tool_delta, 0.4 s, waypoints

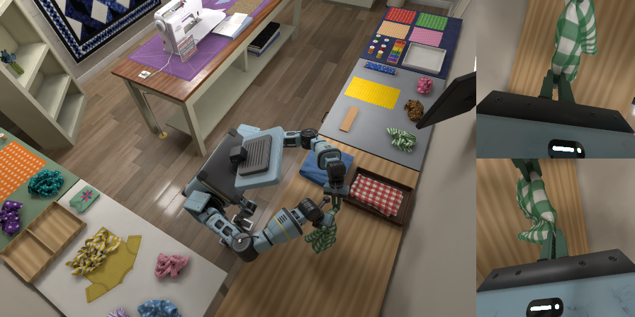R 323 1229 446, 53 85 -3, 72 -47 -50, 4. L 390 1265 549, 8 83 -55, -84 36 41, 11. Base. Camera 1576, -6 82 56, 100 8 0

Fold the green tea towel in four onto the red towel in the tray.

R500500500500500500501 L497504512496510497498
